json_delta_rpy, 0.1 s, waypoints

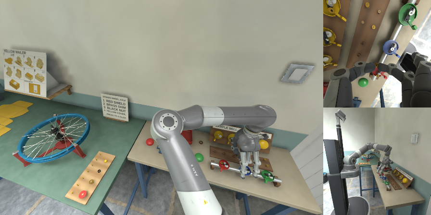R 481 -136 105, -5 -2 -100, -96 -28 5, 4, tips 0 -17 158, 30 101 173, 0 11 160, -30 101 174. Base. Camera 24 176 735, 76 17 -62, 22 -98 0

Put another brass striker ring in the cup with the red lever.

{"arm": {"position": {"x": -28.3, "y": 34.7, "z": -10.0}, "rotation": {"roll": 0.6, "pitch": 0.0, "yaw": -16.9}, "grip": 0.00, "thumb": {"thumb_x": 0.0, "thumb_y": 2.6, "thumb_z": -1.5}, "index": {"index_x": 0.0, "index_y": -0.5, "index_z": 0.9}, "middle": {"middle_x": 0.0, "middle_y": -4.5, "middle_z": -2.5}, "ring": {"ring_x": 0.0, "ring_y": 0.4, "ring_z": -0.2}}}
